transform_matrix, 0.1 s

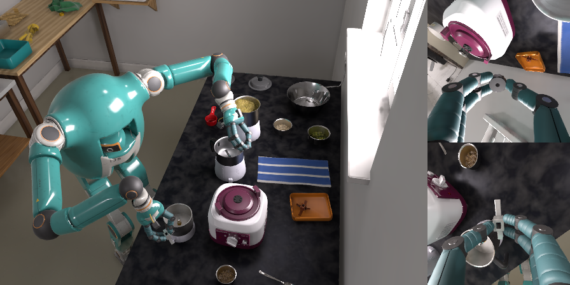R 571 -139 146, 26 17 -95, -23 -94 -24, 14, tips 0 -16 145, 12 15 147, -12 15 147. L 565 278 243, 76 -28 -58, 2 91 -41, 18, tips 0 18 144, 12 -17 146, -12 -17 146. Base. Camera 1244 -508 1244, -53 49 -69, 72 69 -6
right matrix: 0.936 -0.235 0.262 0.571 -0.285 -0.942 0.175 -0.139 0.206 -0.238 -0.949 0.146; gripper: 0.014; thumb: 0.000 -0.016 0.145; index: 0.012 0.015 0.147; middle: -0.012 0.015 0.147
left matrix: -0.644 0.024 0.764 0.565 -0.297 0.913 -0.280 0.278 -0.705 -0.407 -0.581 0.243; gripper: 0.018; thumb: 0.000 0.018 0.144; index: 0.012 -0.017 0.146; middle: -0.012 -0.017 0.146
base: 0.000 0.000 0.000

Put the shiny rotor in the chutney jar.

right matrix: 0.972 0.066 0.225 0.552 0.027 -0.985 0.171 -0.107 0.233 -0.160 -0.959 0.154; gripper: 0.000; thumb: 0.000 -0.008 0.143; index: 0.012 0.009 0.145; middle: -0.012 0.009 0.145
left matrix: -0.645 0.024 0.764 0.565 -0.297 0.913 -0.280 0.278 -0.704 -0.407 -0.581 0.243; gripper: 0.003; thumb: 0.000 0.001 0.137; index: 0.012 -0.001 0.140; middle: -0.012 -0.002 0.140
